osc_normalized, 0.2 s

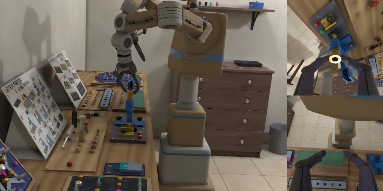R 256 -80 280, -51 -2 -86, -1 100 -1, 47, tips 0 -33 146, 0 32 146. L 315 352 195, -18 -30 -94, 87 -50 0, 26, tips 0 22 144, 0 -21 145. Base. Camera 300 1895 562, -3 -97 -24, -100 2 5

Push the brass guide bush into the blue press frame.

[0.000, 0.000, 0.000, 0.000, 0.000, 0.000, 0.24, 0.000, 0.000, 0.000, 0.000, 0.000, 0.000, 0.002, -0.002, -0.031, 0.000, 0.000, 0.000, 0.82, 0.000, 0.000, 0.000, 0.000, 0.000, 0.000, 0.000, 0.000, 0.000]
